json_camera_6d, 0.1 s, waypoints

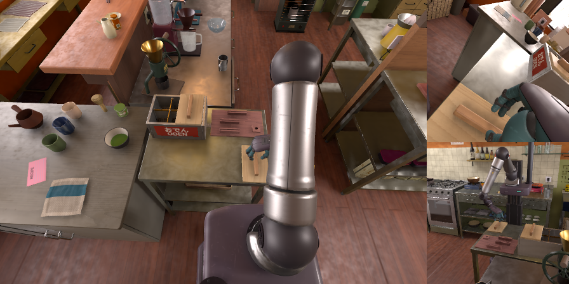R 196 67 878, 0 53 85, -100 -4 3, 30, tips 15 24 124, 24 69 126, 6 69 125, -10 40 66, -22 39 59. Camera 849, 0 -53 -85
{"arm": {"position": [0.196, 0.067, 0.878], "rotation": [-0.050, 0.847, -0.529, -0.999, -0.043, 0.026], "gripper": 0.030, "thumb": [0.015, 0.024, 0.124], "index": [0.024, 0.069, 0.126], "middle": [0.006, 0.069, 0.125], "ring": [-0.010, 0.040, 0.066], "little": [-0.022, 0.039, 0.059]}}

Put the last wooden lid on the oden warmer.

{"arm": {"position": [0.195, 0.086, 0.910], "rotation": [-0.051, 0.848, -0.528, -0.999, -0.043, 0.027], "gripper": 0.031, "thumb": [0.015, 0.023, 0.125], "index": [0.024, 0.071, 0.126], "middle": [0.006, 0.070, 0.125], "ring": [-0.010, 0.040, 0.066], "little": [-0.021, 0.039, 0.058]}}
